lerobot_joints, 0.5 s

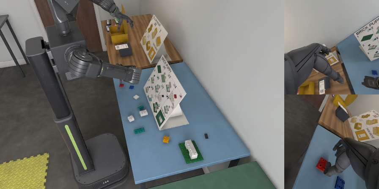R joints 59 0 -113 86 24 -44 60, 354 172 27, 0 0 -100, 53 85 0, 28, tips 13 12 90, 13 67 91, 5 37 62, -9 34 55, -18 33 50. L joints 145 57 -126 134 82 -69 76, 435 189 431, 0 0 -100, -100 0 0, 81, tips 13 10 103, 18 -89 104, 3 -90 105, -11 -90 102, -24 -88 86. Torso joints 816. Base. Camera 30 -1092 1020, 27 70 -66, 91 -40 -6
{"right_j1.pos": 58.5, "right_j2.pos": 0.1, "right_j3.pos": -112.6, "right_j4.pos": 85.6, "right_j5.pos": 23.6, "right_j6.pos": -43.8, "right_j7.pos": 59.9, "right_grip.pos": 34, "right_thumb_x.pos": 13.1, "right_thumb_y.pos": 11.7, "right_thumb_z.pos": 90.3, "right_index_x.pos": 13.1, "right_index_y.pos": 66.8, "right_index_z.pos": 91.4, "right_middle_x.pos": 5.2, "right_middle_y.pos": 37.1, "right_middle_z.pos": 62.3, "right_ring_x.pos": -8.7, "right_ring_y.pos": 33.9, "right_ring_z.pos": 55.5, "right_little_x.pos": -18.2, "right_little_y.pos": 33.1, "right_little_z.pos": 50.0, "left_j1.pos": 144.6, "left_j2.pos": 56.7, "left_j3.pos": -125.6, "left_j4.pos": 133.8, "left_j5.pos": 82.4, "left_j6.pos": -68.5, "left_j7.pos": 75.5, "left_grip.pos": 100, "left_thumb_x.pos": 12.6, "left_thumb_y.pos": 10.4, "left_thumb_z.pos": 103.3, "left_index_x.pos": 17.7, "left_index_y.pos": -89.1, "left_index_z.pos": 104.2, "left_middle_x.pos": 3.3, "left_middle_y.pos": -89.6, "left_middle_z.pos": 105.2, "left_ring_x.pos": -10.5, "left_ring_y.pos": -90.1, "left_ring_z.pos": 102.1, "left_little_x.pos": -23.6, "left_little_y.pos": -87.9, "left_little_z.pos": 85.7, "t1.pos": 816.0, "forward.pos": 0.0, "left.pos": 0.0, "turn_left.pos": 0.0}

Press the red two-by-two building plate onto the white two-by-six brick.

{"right_j1.pos": 58.2, "right_j2.pos": 0.6, "right_j3.pos": -112.7, "right_j4.pos": 85.8, "right_j5.pos": 22.9, "right_j6.pos": -43.4, "right_j7.pos": 59.9, "right_grip.pos": 35, "right_thumb_x.pos": 13.0, "right_thumb_y.pos": 11.6, "right_thumb_z.pos": 90.1, "right_index_x.pos": 13.2, "right_index_y.pos": 66.9, "right_index_z.pos": 91.4, "right_middle_x.pos": 5.2, "right_middle_y.pos": 36.7, "right_middle_z.pos": 62.9, "right_ring_x.pos": -8.8, "right_ring_y.pos": 34.0, "right_ring_z.pos": 55.5, "right_little_x.pos": -18.1, "right_little_y.pos": 33.1, "right_little_z.pos": 50.1, "left_j1.pos": 144.6, "left_j2.pos": 56.7, "left_j3.pos": -125.6, "left_j4.pos": 133.8, "left_j5.pos": 82.4, "left_j6.pos": -68.5, "left_j7.pos": 75.5, "left_grip.pos": 100, "left_thumb_x.pos": 12.6, "left_thumb_y.pos": 10.4, "left_thumb_z.pos": 103.3, "left_index_x.pos": 17.7, "left_index_y.pos": -89.1, "left_index_z.pos": 104.2, "left_middle_x.pos": 3.3, "left_middle_y.pos": -89.6, "left_middle_z.pos": 105.2, "left_ring_x.pos": -10.5, "left_ring_y.pos": -90.1, "left_ring_z.pos": 102.1, "left_little_x.pos": -23.6, "left_little_y.pos": -87.9, "left_little_z.pos": 85.7, "t1.pos": 815.9, "forward.pos": -0.2, "left.pos": 0.1, "turn_left.pos": 0.0}
